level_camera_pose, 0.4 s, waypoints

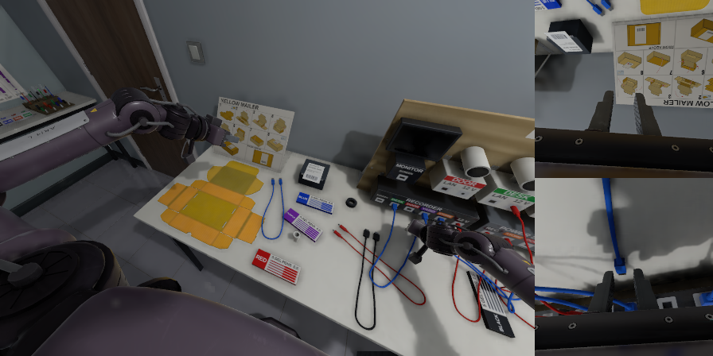R 560 621 316, 43 76 49, -74 -1 67, 24. L -120 345 518, 50 62 61, -78 0 63, 25. Base. Head 24 46. Camera 659, 0 72 69, 100 0 0
R640655329543576549426499567024 L470586379550562561422500563025 B500500500 E500500

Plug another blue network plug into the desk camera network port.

R644660331544576548426500567024 L470586380
